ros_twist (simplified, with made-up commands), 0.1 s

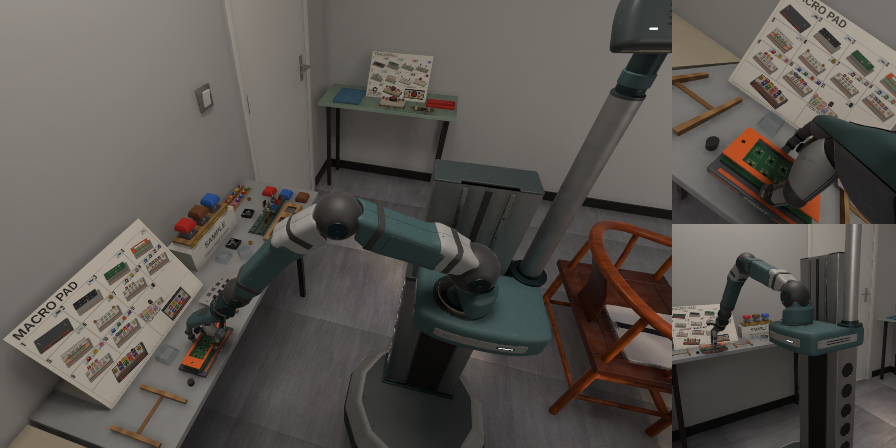R 232 -662 791, 19 -2 -98, -2 -100 2, 34, tips 16 13 124, 15 80 125, 6 45 64. Base. Camera 653 -178 1691, -73 -18 -65, -24 97 1

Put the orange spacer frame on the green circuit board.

twist: {linear: {x: 0.000, y: 0.005, z: -0.011}, angular: {x: 0.00, y: 0.00, z: 0.00}}
gripper: {position: 0.019}
thumb: {thumb_x: 0.000, thumb_y: 0.000, thumb_z: 0.000}
index: {index_x: 0.000, index_y: 0.000, index_z: 0.000}
middle: {middle_x: 0.000, middle_y: 0.000, middle_z: 0.000}
cmd_vel: {linear: {x: 0.000, y: 0.000}, angular: {z: 0.00}}
